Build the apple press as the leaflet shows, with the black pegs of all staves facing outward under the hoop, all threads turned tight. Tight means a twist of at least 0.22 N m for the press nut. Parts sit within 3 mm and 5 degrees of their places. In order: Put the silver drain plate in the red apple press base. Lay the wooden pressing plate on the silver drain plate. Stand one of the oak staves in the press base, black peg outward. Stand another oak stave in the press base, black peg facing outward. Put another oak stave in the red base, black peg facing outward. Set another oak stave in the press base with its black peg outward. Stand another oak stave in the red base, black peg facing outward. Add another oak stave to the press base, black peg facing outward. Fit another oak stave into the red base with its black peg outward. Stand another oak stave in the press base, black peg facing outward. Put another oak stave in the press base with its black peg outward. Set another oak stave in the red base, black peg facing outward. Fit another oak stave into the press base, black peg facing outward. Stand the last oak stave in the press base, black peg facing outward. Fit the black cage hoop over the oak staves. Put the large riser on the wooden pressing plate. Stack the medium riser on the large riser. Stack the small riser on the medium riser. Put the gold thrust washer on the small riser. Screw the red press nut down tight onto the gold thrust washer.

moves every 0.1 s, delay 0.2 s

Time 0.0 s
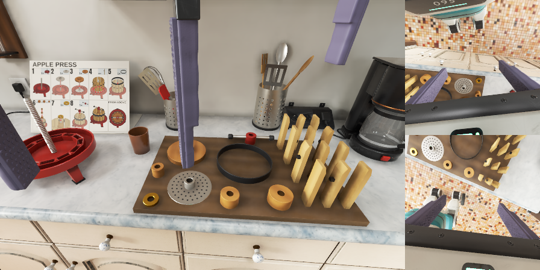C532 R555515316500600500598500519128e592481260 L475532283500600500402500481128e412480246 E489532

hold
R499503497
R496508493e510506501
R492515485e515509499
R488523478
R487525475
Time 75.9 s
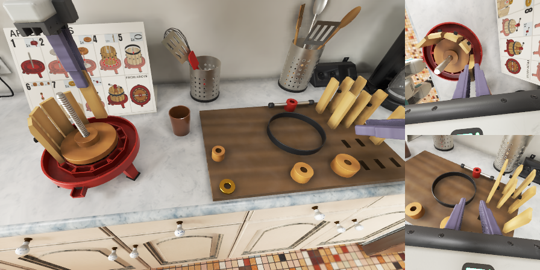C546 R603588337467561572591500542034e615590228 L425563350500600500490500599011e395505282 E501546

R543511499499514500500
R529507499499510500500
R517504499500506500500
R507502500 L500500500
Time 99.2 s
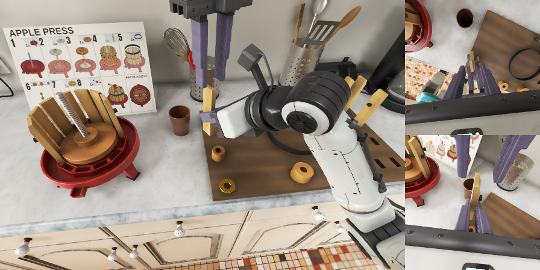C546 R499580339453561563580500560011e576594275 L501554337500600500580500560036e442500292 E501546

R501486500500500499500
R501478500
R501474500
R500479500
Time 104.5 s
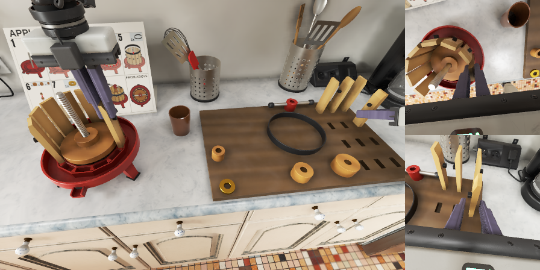C546 R628602368491562578599500511034e613586248 L442574332500600500599500510011e388512280 E501546

hold
hold
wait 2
R500492500 L500500500500500500516
R499481500
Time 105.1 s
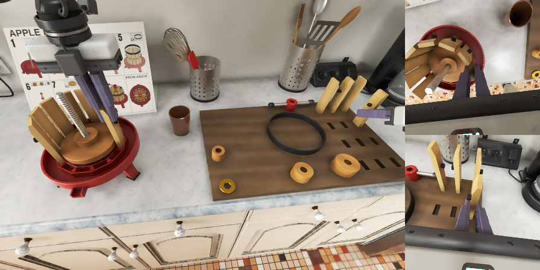C546 R628603370491562578599500511011e612586250 L442576332500600500599500510011e388513281 E501546

R495468499
R489463498 L500499500
R472471497 L500495500
R454485495 L500488500
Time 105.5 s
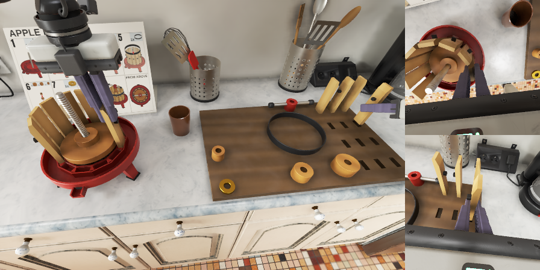C546 R627595370491562578599500511011e613584251 L442576332500600500599500510014e388513281 E501546

R441494494e488515499 L500477500
R435498492501499500500e484517502 L501467499
R432498490500495500500 L505463498500498500500
R430497488500491501500 L511465496500495500500
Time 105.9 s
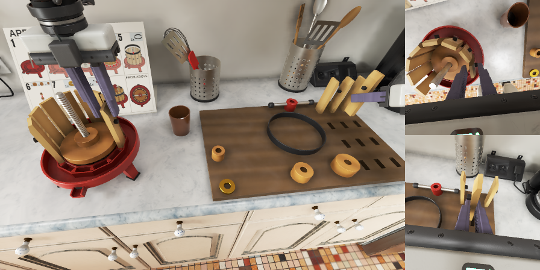C546 R609587368492562578599500511011e612586252 L442570332500600500599500510027e389511280 E501546

R430496486500485501500 L524475493500488500500
R429496483500480500500 L537486489500481500500e521482505
R429495481500477500500 L546495487500477500500e526482507
R429495480500476501500 L550498488500475500500e531484509
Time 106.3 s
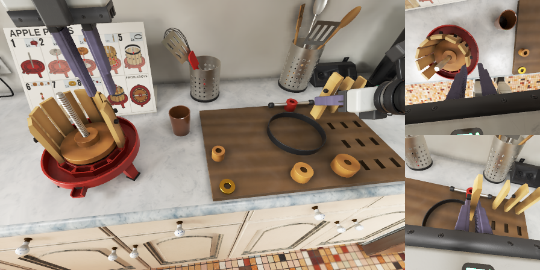C546 R579585363482561577597500523011e606591254 L448556330500600500598500519027e394504281 E501546

R430495480499476501500 L552500494500473500500e537487511
R430495480499476500500 L552500501500472500500e543489512
R430494479500476500500 L551501509500473499500e547492512
R431494478500476501500 L548500515500474499509
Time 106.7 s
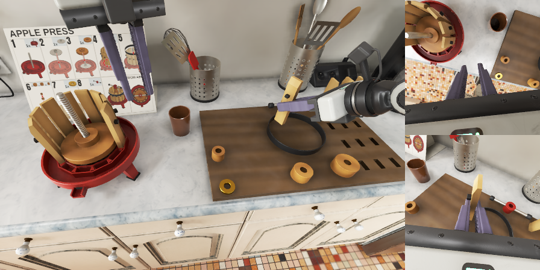C546 R552584355460562568586500551011e602592259 L466555326500600500587500549027e407497284 E501546

R433495479500477501500 L542500518500477499500
R438496480500479500500 L535500518500481500500
R449496483500483500500e475499519 L528500515501485500500
R460496487500486501500 L522500511501488499500
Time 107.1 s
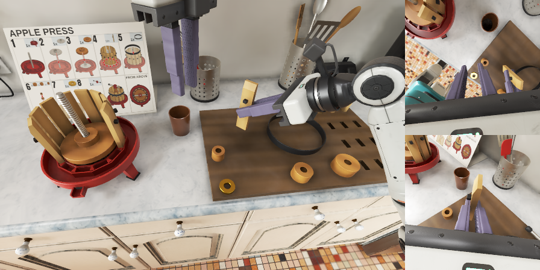C546 R518581345437562547560500580011e593591269 L490554331500600500558501582027e428495289 E501546

R473498491500490501500 L514500508501492499500
R484498495500495500500 L508500505500495500500
R493499497500498500500 L504500503
L501500501
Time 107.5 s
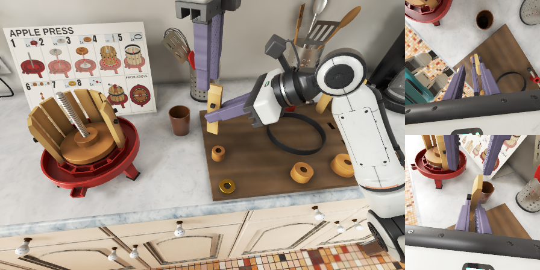C546 R500580339428562532541501591011e584590276 L500554337500600500541500591036e441497291 E501546

R500500500
hold
R500499501
R501493501
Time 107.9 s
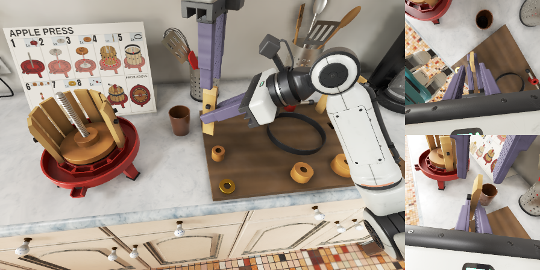C546 R498580338428562531540501592011e583590277 L501554337500600499539501592036e443497291 E501546

R501486501501500499500
R501479500
R500476500
R500480500
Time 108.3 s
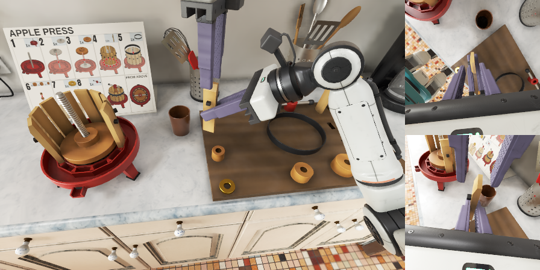C546 R498577339428562531540500592011e583588278 L501554337500600500540500592036e443497291 E501546

R500487500 L500500500500500500464
R500494500
hold
hold
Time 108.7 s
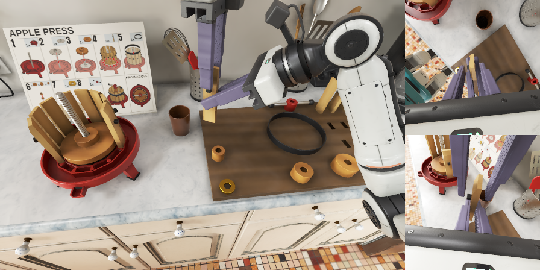C546 R498568339428562531540499592011e582583283 L501554337500600500540500592036e443497291 E501546

hold
hold
R500500501500500500523
hold
